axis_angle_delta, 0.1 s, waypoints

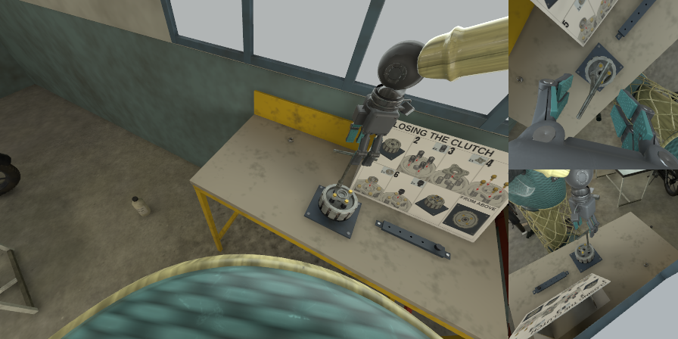R 590 -209 299, 1 0 -100, -100 -4 -1, 76. Base. Camera 126 11 728, 63 10 -77, 15 -99 0

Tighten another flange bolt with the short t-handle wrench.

position: 0.0 0.0 -0.1; rotation: -0.01 0.00 1.00 39.2
base: 0.0 0.0 0.0
